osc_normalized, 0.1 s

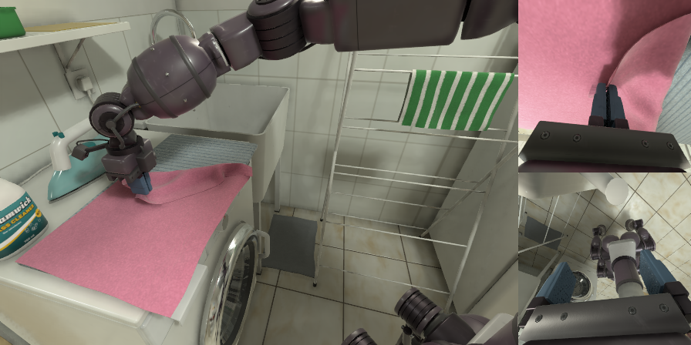R 453 73 1070, 0 0 -100, 0 -100 0, 94. L -470 634 907, 0 0 -100, 67 74 0, 2. Camera -451 108 1260, 39 72 -58, 87 -49 -2

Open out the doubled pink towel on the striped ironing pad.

[0.000, 0.000, 0.000, 0.000, 0.000, 0.000, -1.00, 0.002, -0.001, 0.004, 0.000, 0.000, 0.000, 0.89]
